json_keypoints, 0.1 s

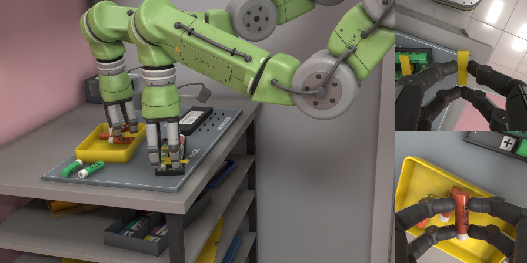R 554 -47 53, 1 -20 -98, -53 83 -18, 11, tips 19 -12 130, 18 14 130, -18 14 130, -18 -13 130. L 397 137 61, 0 0 -100, -23 97 0, 7, tips 19 13 146, 18 -10 146, -18 -5 146, -18 5 145. Base. Camera 117 1002 425, 23 -92 -32, -97 -23 -5
{"right": {"points": [552.1, -22.7, 170.8, 561.8, -59.5, 56.0, 545.5, -33.9, 50.6], "thumb": [18.9, -12.3, 130.3], "index": [18.4, 14.5, 129.8], "middle": [-18.4, 14.3, 129.8], "ring": [-18.4, -12.7, 130.3]}, "left": {"points": [397.6, 137.6, 181.4, 393.9, 150.4, 61.4, 400.1, 124.3, 61.4], "thumb": [19.0, 12.6, 146.3], "index": [18.4, -10.2, 146.3], "middle": [-18.4, -4.6, 145.5], "ring": [-18.4, 5.0, 145.3]}, "base": [0.0, 0.0, 0.000]}

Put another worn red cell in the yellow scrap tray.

{"right": {"points": [575.5, -11.8, 163.8, 581.5, -50.6, 50.0, 575.7, -32.1, 45.1], "thumb": [18.8, 0.5, 122.2], "index": [18.4, -3.6, 118.8], "middle": [-18.4, -3.7, 118.8], "ring": [-18.4, 5.2, 119.2]}, "left": {"points": [397.8, 137.5, 181.5, 395.0, 147.0, 61.5, 399.6, 127.6, 61.5], "thumb": [18.9, -7.3, 136.3], "index": [17.4, 18.9, 129.3], "middle": [-18.4, 21.5, 129.3], "ring": [-18.4, -20.4, 130.0]}, "base": [0.1, 0.0, 0.000]}
